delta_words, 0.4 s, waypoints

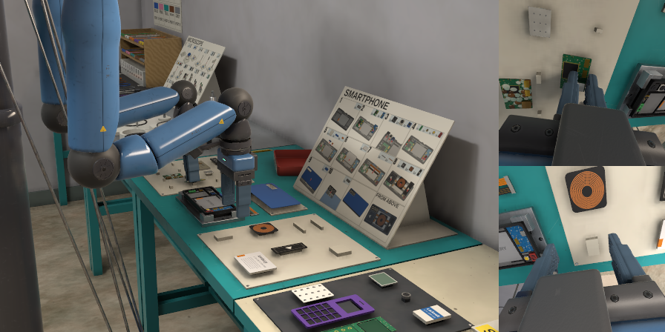R -30 518 1329, 0 100 0, 41 0 -91, 70. L -153 566 1660, 11 97 -20, 40 -23 -89, 13. Base. Camera 585, 0 31 95, 100 0 0

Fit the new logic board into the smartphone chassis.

R right 0 L right 0 close 4 B500500500
